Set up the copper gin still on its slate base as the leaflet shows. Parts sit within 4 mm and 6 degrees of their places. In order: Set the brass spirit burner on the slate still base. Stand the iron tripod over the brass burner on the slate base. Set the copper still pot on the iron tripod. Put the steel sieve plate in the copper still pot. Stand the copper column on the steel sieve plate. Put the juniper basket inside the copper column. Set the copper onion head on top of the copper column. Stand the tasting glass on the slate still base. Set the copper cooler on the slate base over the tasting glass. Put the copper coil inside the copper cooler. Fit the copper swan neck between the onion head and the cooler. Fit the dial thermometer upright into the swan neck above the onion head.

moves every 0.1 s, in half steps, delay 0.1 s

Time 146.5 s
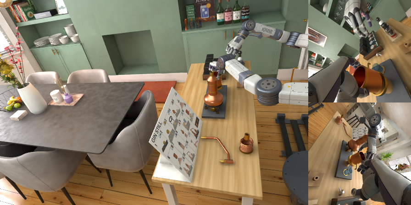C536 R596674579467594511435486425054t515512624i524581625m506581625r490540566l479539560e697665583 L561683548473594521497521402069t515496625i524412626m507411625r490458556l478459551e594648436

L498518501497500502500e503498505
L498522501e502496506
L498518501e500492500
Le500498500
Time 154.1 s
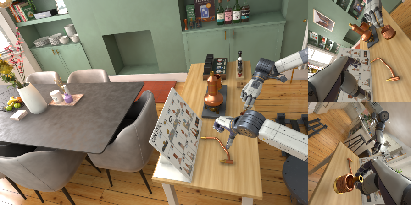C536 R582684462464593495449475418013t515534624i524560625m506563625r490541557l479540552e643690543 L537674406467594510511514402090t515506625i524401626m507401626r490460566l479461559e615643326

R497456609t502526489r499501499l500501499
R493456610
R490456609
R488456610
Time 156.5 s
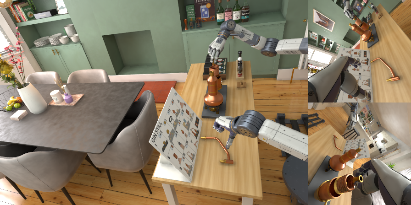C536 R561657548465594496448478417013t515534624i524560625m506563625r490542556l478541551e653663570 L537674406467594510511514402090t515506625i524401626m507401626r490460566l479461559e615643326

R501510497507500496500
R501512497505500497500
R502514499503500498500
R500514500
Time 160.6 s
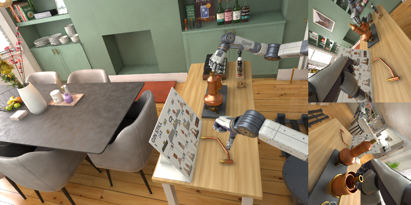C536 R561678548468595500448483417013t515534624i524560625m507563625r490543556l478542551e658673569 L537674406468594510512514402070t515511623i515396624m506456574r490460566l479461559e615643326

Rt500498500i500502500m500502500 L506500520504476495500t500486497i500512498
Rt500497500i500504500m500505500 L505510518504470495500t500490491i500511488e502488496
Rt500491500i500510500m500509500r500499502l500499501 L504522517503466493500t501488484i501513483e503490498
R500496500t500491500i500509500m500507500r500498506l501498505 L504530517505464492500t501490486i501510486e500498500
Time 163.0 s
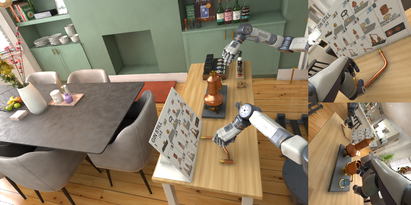C536 R586674564468594510436486425034t515522624i524571625m506571625r490540566l479539559e686670580 L543712427497600499600503507013t517473607i518433608m506456574r490460567l479461560e596656349

L505538518502478496500
L504526514502482496500
L503514508
hold
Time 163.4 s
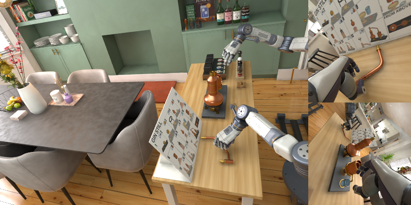C536 R586674564468594510436486425034t515522624i524571625m506571625r490540566l479539559e686670580 L544720431500600500598500522013t517473607i518433608m506456574r490460567l479461560e594662356

hold
hold
L499510498e498496501
L499522498
L499528498499500503500
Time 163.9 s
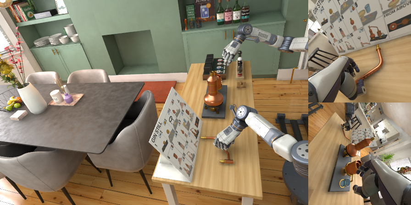C536 R586674564468594510436486425034t515522624i524571625m506571625r490540566l479539559e686670580 L544721431500600500598500522013t517473607i518433608m506456574r490460567l479461560e593662357

L500528500
L500524500
L500520500
hold
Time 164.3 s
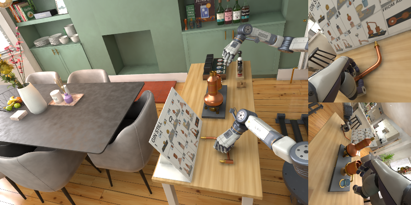C536 R586674564468594510436486425034t515522624i524571625m506571625r490540566l479539559e686670580 L544727431499600500598501522013t517473607i518433608m506456574r490460567l479461560e594664357

L500504500
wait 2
Lt500495500i500505500
hold
Li500505500
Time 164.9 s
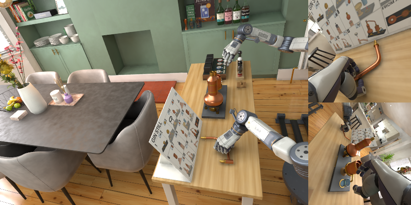C536 R586674564468594510436486425034t515522624i524571625m506571625r490540566l479539559e686670580 L544727431499600500598501522012t517472607i518434608m506456574r490460567l479461560e594665357

Li500505500
Lt500499500i500505500
Lt500498500i500505500
Lt500497500i500505500
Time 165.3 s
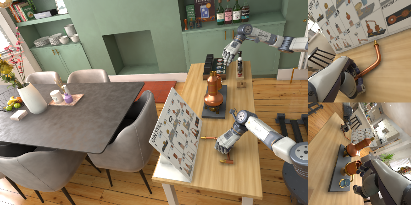C536 R586674564468594510436486425034t515522624i524571625m506571625r490540566l479539559e686670580 L544727431499600500598501522004t517468607i518441608m506456574r490460567l479461560e594665357

Lt500500499i500501500
Lt501498498i501503498m500500499r500500498l500500499
Lt501494496i501506496m500500497r500500497l501500497
Lt501491495i501508495r500500497
Lt501492496m500500497r500500497l501500497
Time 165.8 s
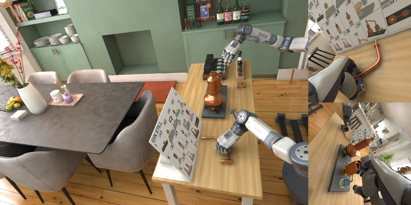C536 R586674564468594510436486425034t515522624i524571625m506571625r490540566l479539559e686670580 L544728431499600500598501522002t518466606i519443607m506456573r490460565l479461559e594665357

Lt501492497i502508497m500500497r500500497
Lm500500497r500500497l500500498
Lm500500497r500500497l500500498
Lm500500497r500500497l500500498
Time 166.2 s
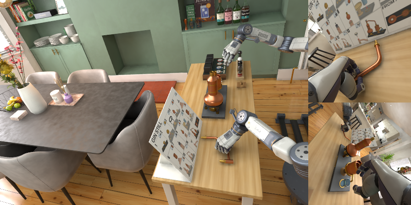C536 R586674564468594510436486425034t515522624i524571625m506571625r490540566l479539559e686670580 L544728431499600500598501522001t518466606i520444607m506456569r490460561l479461556e594665357

hold
R496498491504500502500t501503499m500498499 L500496500i500508495m500500497r500499498l500499498
R490496473509498503500t501511498i499496499m500495498r500500498l500500499 L500486500
R482494447518494505500t501504500i499499500m500498500r500499500l501500500 L498474501
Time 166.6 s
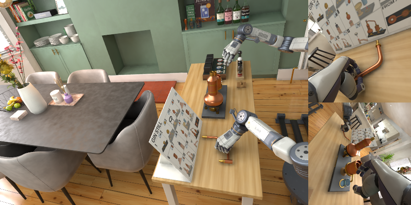C536 R586674563467594511436486425033t515523624i524571625m506570625r490540566l479539559e686670580 L544727431499600500598501522001t518466606i520444607m506456566r491460558l479460553e594665357

R474494416524490508500t501511498i499495499m500495499r500500498l501500498 L498460501m500499498r499499499l500499499
R473496410530490509500t500495501i500501501m500502501r500500501l500500501 L498442501499504496500
R480500432531490511500 L494424502498508489500e491458497
R487502454534488511500i501502501 L485408510497512481500r500499499l500499499e484450508
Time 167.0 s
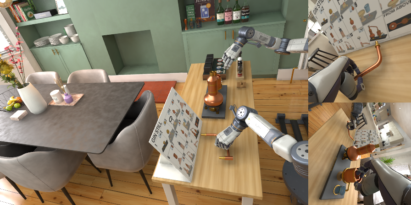C536 R581672549462589524440496420020t516532623i523567625m506566624r490540565l479539558e678671578 L544720431500600500598500521001t518466606i519444607m506455563r490459557l478459552e593662356

R491506461535486513500 L476400518495518474500e478446524
R488508455535486513500 L469398525495522470500
R484510446535488513500 L464396526494522468500
R482510440535488510500 L467404526493520471500
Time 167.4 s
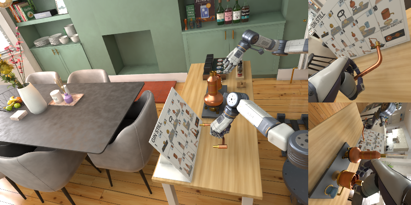C536 R578673541452578541448512416030t515524624i524569625m506569625r490540566l478539560e673672576 L540700434517599496598484510001t518466606i519444607m506455563r490458556l478458551e589651361

R483512437535488510500 L470416524493520471500
R484512439535488513500 L472444523495516477500
R482512440535488513500 L470478524497512485500
R482512440536486512500 L477502520497506492500
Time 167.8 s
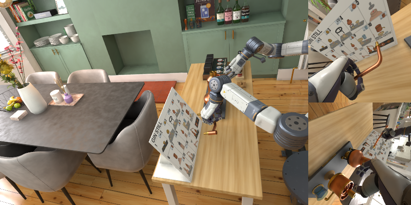C536 R574675529442561554453529417030t515524624i524569625m506569625r490540566l478539560e664673571 L535683439535593488594465498001t518466606i519444607m506455563r490458556l478458551e584643374

R482512440535486510500 L487506509
R482512440535488510500 L497502502500500500500
R482512440535488513500
R483514442535488513500
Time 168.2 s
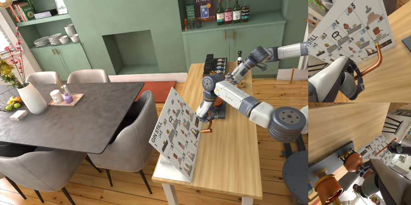C536 R569676517433541562457546423030t515524624i524569625m506569625r490540566l478539560e654675565 L532683441538591486592461496001t518466606i519444607m506455563r490458556l478458551e583642379

R483512442534488511500
R482512443535488510500
R482514443535486510500
R482514443536486512500
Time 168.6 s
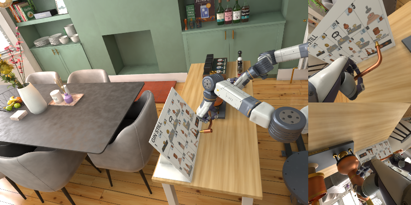C536 R565678505425519563459561433030t515524624i524569625m506569625r490540566l478539560e646676557 L532683441538591486592461496001t518466606i519444607m506455563r490458556l478458551e583642379

R483512444535488513500
R484512446534488511500
R483512449535488510500
R484512453536486512500
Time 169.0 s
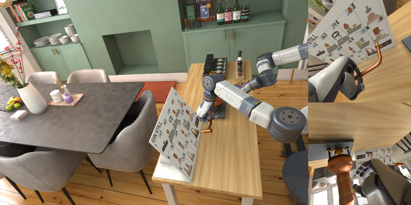C536 R561680493419497558458573446030t515524624i524569625m506569625r490540566l478539560e639677549 L532683441538591486592461496001t518466606i519444607m506455563r490458556l478458551e583642379

R484512458536486512500
R484512458534488511500
R480512451531488511500
R475514440530490509500
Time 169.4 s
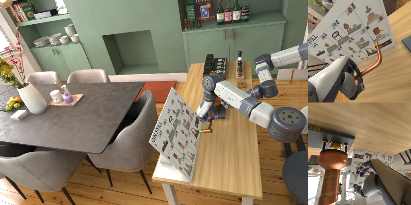C536 R558681483415476547456582463030t515524624i524569625m506569625r490540566l478539560e634676543 L532683441538591486592461496001t518466606i519444607m506455563r490458556l478458551e583642379

R470516429527490509500e465492439
R468520421527490509500
R466520422527490509500
R467520424527490509500
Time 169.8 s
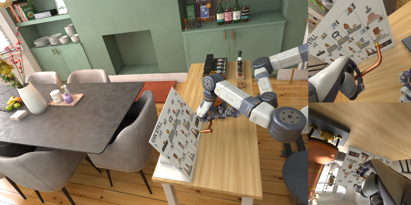C536 R552684469415461535452585477030t515524624i524569625m506569625r490540566l478539560e627675531 L532683441538591486592461496001t518466606i519444607m506455563r490458556l478458551e583642379

R468518428529490508500
R471516438526490507500
R477512453520492506500e496514457
R485508469512494504500e504520473
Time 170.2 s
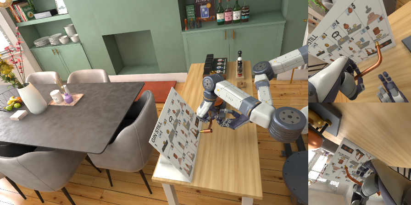C536 R545688453415451520448585491030t515524624i524569625m506569625r490540566l478539560e623675518 L532683441538591486592461496001t518466606i519444607m506455563r490458556l478458551e583642379

Re505514490
hold
hold
R500500500
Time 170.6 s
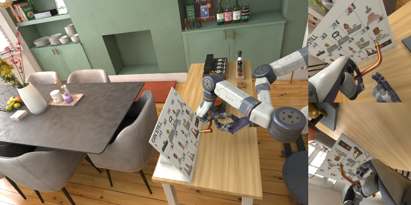C536 R543688449416448515447584494030t515524624i524569625m506569625r490540566l478539560e624677514 L532683441538591486592461496001t518466606i519444607m506455563r490458556l478458551e583642379

R493494500501500497500
R482484502499502491500e501508494
R473478503498504489500e502508492
R470480505496504491500e498500489
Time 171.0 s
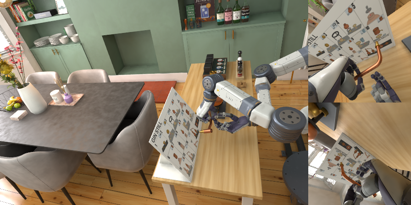C536 R541687449415450516449586494030t515524624i524569625m506569625r490540566l478539560e623678514 L532683441538591486592461496001t518466606i519444607m506455563r490458556l478458551e583642379

R468478506
R470482505
R476486504
hold
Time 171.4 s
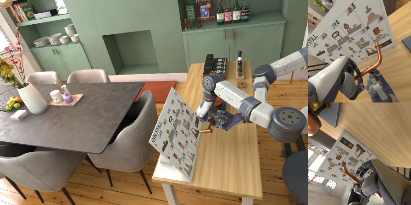C536 R535683451413454518452588494030t515524624i524569625m506569625r490540566l478539560e623676512 L532683441538591486592461496001t518466606i519444607m506455563r490458556l478458551e583642379

hold
hold
Rt500504500i500495500m500495500
hold
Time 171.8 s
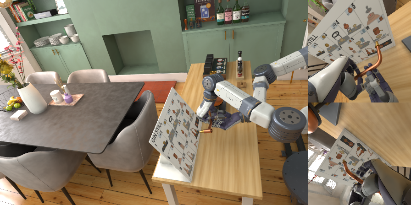C536 R533682451413454518452588494030t515524624i524569626m506569625r490540566l478539560e622676512 L532683441538591486592461496001t518466606i519444607m506455563r490458556l478458551e583642379

Rt500504500i500494500m500495500
Rt500504500i500494500m500495500
Ri500494500m500495500
Rt499503500i500494500m500495500
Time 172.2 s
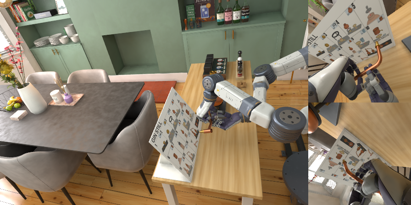C536 R533682451413454518452588494017t516530624i524561626m506562625r490540566l478539560e622676512 L532683441538591486592461496001t518466606i519444607m506455563r490458556l478458551e583642379

Rt499503500i500494500m500495500
Rt500504500i500493499m500495500
Rt500502500i499498499m500499500
Rt501508498i498496498m500497498r500500499l501500499
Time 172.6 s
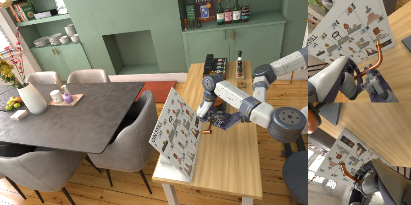C536 R533682451413454518452588494010t515532625i525555626m506557626r490540566l478539560e622676512 L532683441538591486592461496001t517466606i519444607m506455563r490458556l478458551e583642379

Rt502516495i498493497m500494496r500500497l501500497
Rt502521492i498489496m499490495
Rr500500497l501500497
Ri497488496r500500497
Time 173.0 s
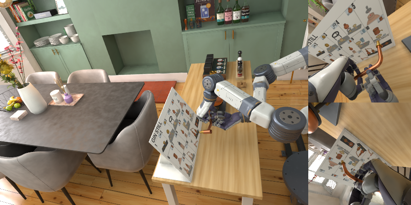C536 R533682451413454518452588494007t515534624i524556626m506557625r490540563l479539557e622676512 L532683441538591486592461496001t517466606i519444607m506455563r490458556l478458551e583642379

Rm500490495r500500497l500500498
R500500500r500500497l500500498
hold
Ri498488495r500501497l500501498 Lt501496499i501505498
L500500500t499500500i500501500
